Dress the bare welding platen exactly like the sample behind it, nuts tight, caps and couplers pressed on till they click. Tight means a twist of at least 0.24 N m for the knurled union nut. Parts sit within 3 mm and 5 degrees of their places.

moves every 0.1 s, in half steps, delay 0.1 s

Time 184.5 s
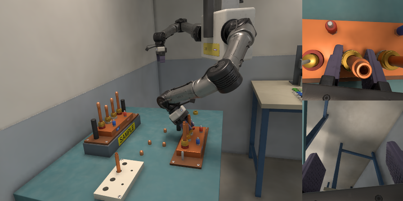C517 R514551658500600500482500598094e565485719 L537611480554577465445500416030e563541442

L495502493500622500500
L494502496500622500500e488474497
L492502497500622500500
L492502497500620500500
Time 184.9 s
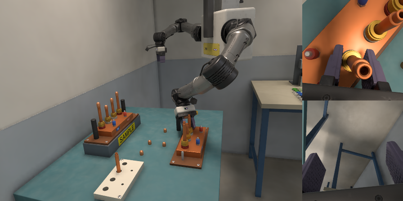C517 R514551658500600500482500598094e565485719 L536611479507577436401500488030e559537443

L493502499500620500500
L492504501500620500500e573486452
L493504503500620500500e621498436
L493502505498622501500e638486435
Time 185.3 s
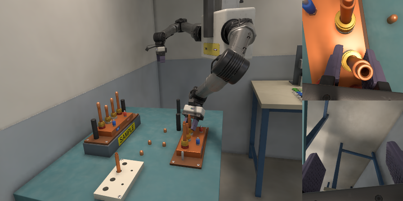C517 R514551658500600500482500598094e565485719 L535612480456577453426499568030e566531436

L493502505498622501500e616458446
L496502506498620501500
L497502508496616502500
L499502507498600501500
